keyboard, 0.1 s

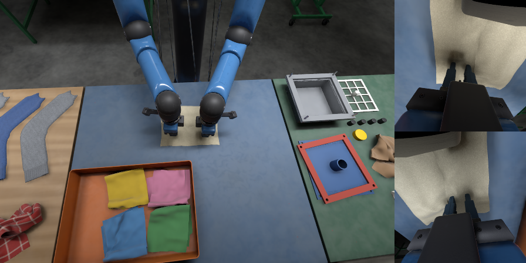R -62 691 292, 0 100 2, -1 2 -100, 24. L 75 691 290, 0 100 2, 1 -2 100, 23. Base. Camera 704, 5 92 39, 100 -6 0

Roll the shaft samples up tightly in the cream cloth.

R> d1 w2 z8 L> d1 w2 z8
